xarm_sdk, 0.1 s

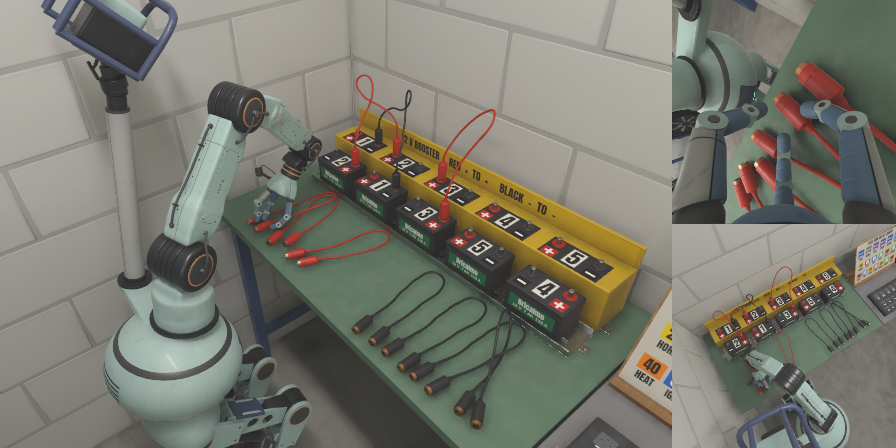R 275 175 37, -65 1 -76, 76 0 -65, 43, tips 0 -30 147, 26 15 146, -25 14 147. Base. Camera -265 -962 949, 46 65 -61, 79 -61 -5
arm.set_servo_cartesian([275.5, 175.0, 36.8, -139.7, -0.3, 89.5])
arm.set_gripper_position(258)
arm.move_thumb(0.0, -29.9, 146.7)
arm.move_index(25.5, 15.1, 146.4)
arm.move_middle(-25.4, 14.4, 147.0)
base.move(0.0, 0.0, 0.0)

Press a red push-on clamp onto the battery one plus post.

arm.set_servo_cartesian([275.6, 174.5, 26.3, -139.8, -0.3, 89.5])
arm.set_gripper_position(259)
arm.move_index(25.6, 15.2, 146.4)
arm.move_middle(-25.6, 14.4, 147.0)
base.move(-0.2, -0.1, 0.0)
